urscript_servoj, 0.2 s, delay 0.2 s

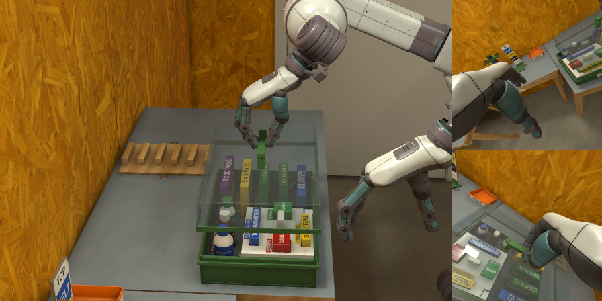R joints 149 23 -92 108 73 -92 92, 715 79 239, 2 -2 -100, 99 -13 2, 12, tips 21 43 152, 29 75 154, 6 76 154. L joints 138 97 -70 124 89 -84 27, 544 500 272, 0 0 -100, -100 0 0, 119, tips 21 14 152, 30 -130 154, 6 -130 154. Torso joints 274. Base. Camera 848 1505 913, -3 -90 -44, -100 5 -2
servoj([2.5922, 0.3928, -1.6122, 1.8904, 1.2759, -1.6025, 1.6065]) # right
rq_move(230) # right
set_thumb([0.021, 0.043, 0.152]) # right
set_index([0.029, 0.075, 0.154]) # right
set_middle([0.006, 0.076, 0.154]) # right
servoj([2.4087, 1.6897, -1.2221, 2.1576, 1.5614, -1.4664, 0.4767]) # left
rq_move(0) # left
set_thumb([0.021, 0.014, 0.152]) # left
set_index([0.030, -0.130, 0.154]) # left
set_middle([0.006, -0.130, 0.154]) # left
set_torso([0.274])
set_base([0.000, 0.000, 0.0000])

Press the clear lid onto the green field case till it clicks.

servoj([2.5559, 0.3619, -1.6460, 1.8945, 1.2263, -1.5776, 1.6534]) # right
rq_move(255) # right
set_thumb([0.025, 0.076, 0.138]) # right
set_index([0.029, 0.053, 0.145]) # right
set_middle([0.006, 0.064, 0.148]) # right
servoj([2.4096, 1.6914, -1.2215, 2.1581, 1.5633, -1.4656, 0.4761]) # left
set_base([0.000, 0.000, 0.0002])
